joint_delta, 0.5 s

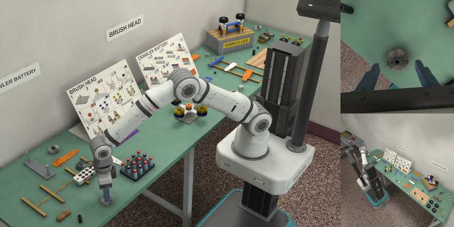R joints 29 49 78 0 53 9, 625 -308 52, 0 0 -100, -61 -79 0, 68. Torso joints 416. Base. Camera 1353 612 1239, -63 -52 -58, -63 77 0

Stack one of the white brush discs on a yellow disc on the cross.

R500531505500464495500 B500500500
